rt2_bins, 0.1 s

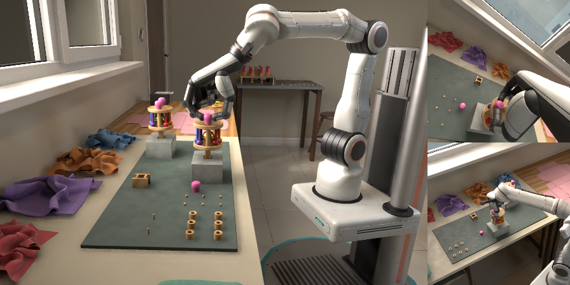R 547 54 189, 0 0 -100, 87 -49 0, 8, tips 25 45 154, 26 86 156, 9 64 89, -15 61 79, -31 59 72. Base. Camera 745 937 410, -23 -93 -30, -97 23 1

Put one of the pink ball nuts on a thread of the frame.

0 128 128 128 128 128 103 255 128 128 128 128 128 128 128 128 128 128 128 128 128 128 128 128 128 128
